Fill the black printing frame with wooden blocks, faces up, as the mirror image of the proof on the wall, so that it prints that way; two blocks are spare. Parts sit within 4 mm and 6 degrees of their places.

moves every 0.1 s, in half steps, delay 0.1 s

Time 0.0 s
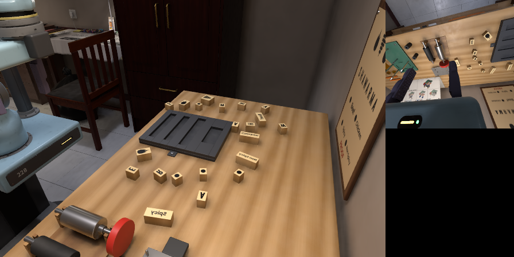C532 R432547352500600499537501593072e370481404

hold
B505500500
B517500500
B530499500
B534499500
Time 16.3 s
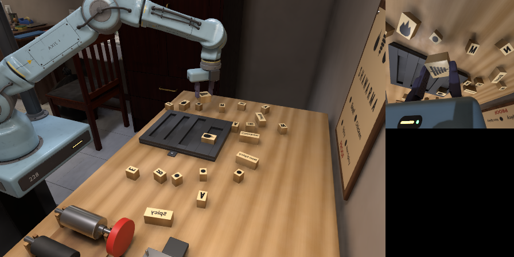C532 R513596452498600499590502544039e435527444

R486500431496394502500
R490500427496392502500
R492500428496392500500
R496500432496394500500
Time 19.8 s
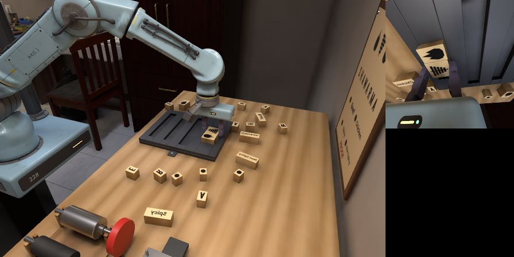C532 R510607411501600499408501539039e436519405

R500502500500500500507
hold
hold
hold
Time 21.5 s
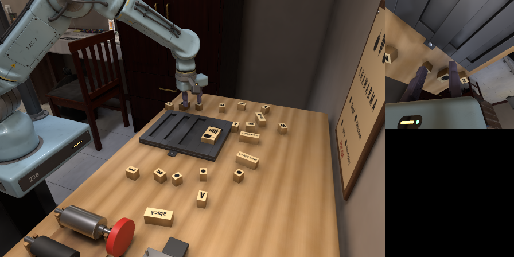C532 R493602448501600499421501439046e429510415

R479508543500464500500
R492504519500482500500
hold
R500500500
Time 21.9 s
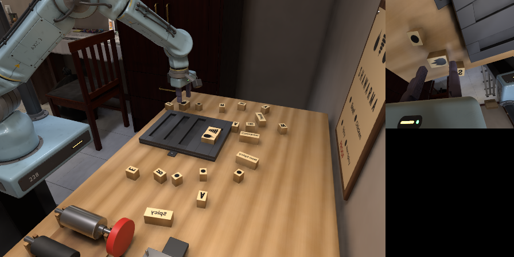C532 R487604459501600499444500417046e429511418

hold
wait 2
R502510500502500500500
R502520500
R502526498
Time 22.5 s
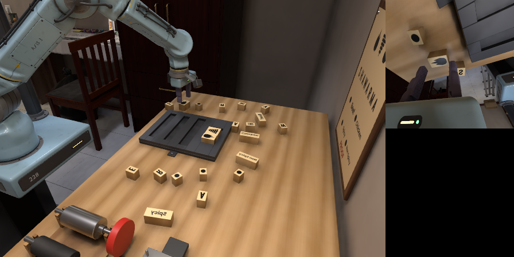C532 R488604459501600500444500417046e429511418

R500524498
R500516500
R500506500500500500485
R500502500
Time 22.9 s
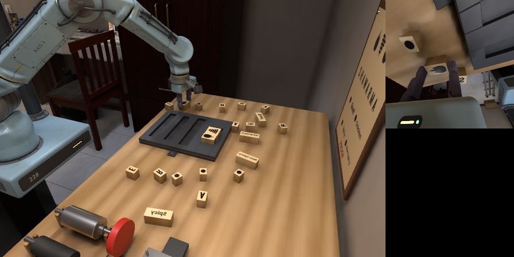C532 R488609459501600500444501417046e431513418

hold
hold
R500498500
R500482500
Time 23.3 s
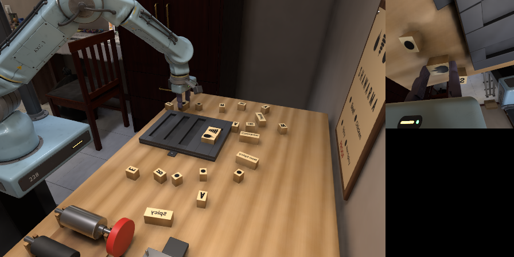C532 R488609459501600500444501417039e431513418

R502462498502502500500
R509444489502514498500
R519438474502532498500
R538456447502558498500e487484491
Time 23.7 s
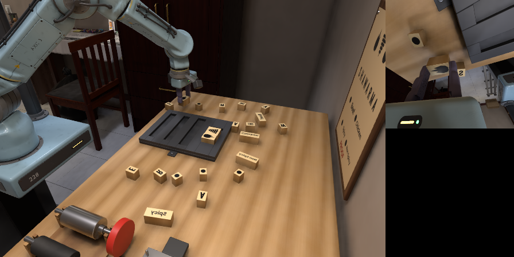C532 R488604458501600501443502418039e429510417

R556480423504584498500
R568498406504600496500
R571506395501604492500
R570512391501604492500
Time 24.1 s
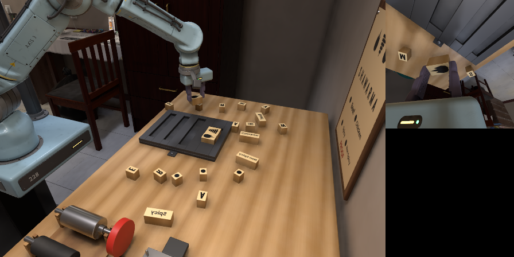C532 R499596443504600502407505464039e428509414

R561514401499592492500
R544512423499568494500
R527506453500542496500
R512502479498520498500
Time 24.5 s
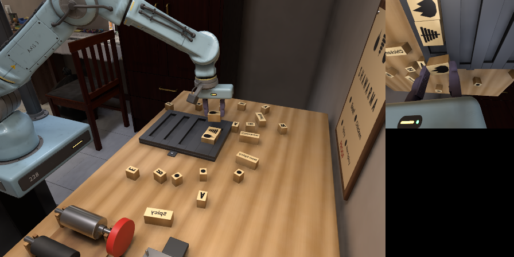C532 R512599422509600498405510530039e433515411

hold
R500500500500500500500
hold
R500500500500500500500
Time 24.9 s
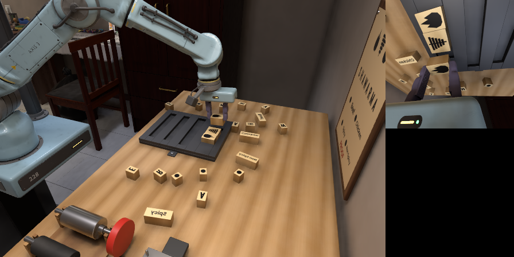C532 R514599419510599496408511539039e434516411

hold
hold
hold
R500508502
R500514502498500502500
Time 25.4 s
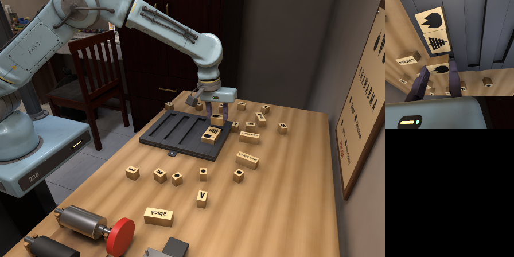C532 R514599419510599496408511539039e434516411

R498518500
R496518498
R494516499
R496514500
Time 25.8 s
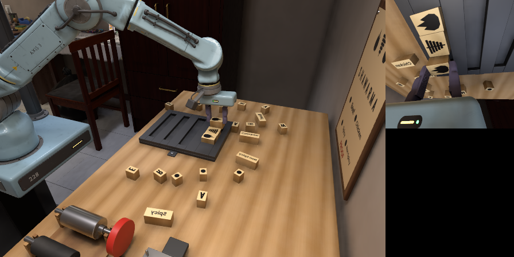C532 R513602419509599495408510538039e435517411

R496512500
R496512500
R498510500503500506500
R502508500505500511500
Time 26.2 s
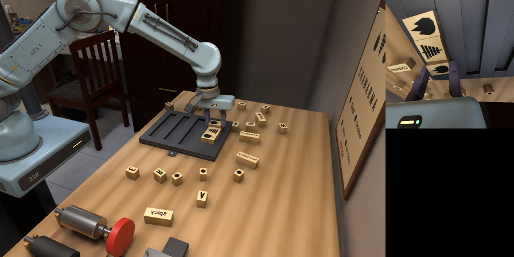C532 R513605419509599495408510539039e435518411

R502508502506500513500
R502506500503500510500
R502504500503500506500
R500502500
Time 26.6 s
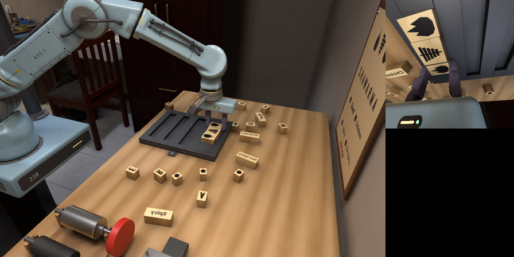C532 R513607419501600498408501539039e438522410

R500502500500500500490
hold
hold
hold
